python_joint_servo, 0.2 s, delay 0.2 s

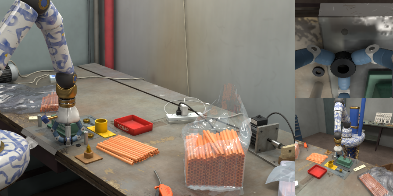R joints -3 35 12 124 -17 23 -31, 423 90 1, 0 0 -100, 49 87 0, 26, tips 0 -22 132, 18 9 131, -18 11 131. Torso joints 481. Base. Camera -387 -1312 718, 61 72 -32, 77 -64 2
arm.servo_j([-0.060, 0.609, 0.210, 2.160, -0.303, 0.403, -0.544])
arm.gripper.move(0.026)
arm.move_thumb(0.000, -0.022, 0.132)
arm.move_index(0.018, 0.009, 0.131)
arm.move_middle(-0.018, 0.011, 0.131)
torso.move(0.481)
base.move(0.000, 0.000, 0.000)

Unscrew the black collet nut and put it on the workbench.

arm.servo_j([-0.059, 0.608, 0.211, 2.159, -0.302, 0.406, -0.545])
arm.gripper.move(0.032)
arm.move_thumb(0.000, -0.024, 0.132)
arm.move_index(0.021, 0.011, 0.131)
arm.move_middle(-0.021, 0.012, 0.131)
base.move(0.000, 0.000, -0.001)
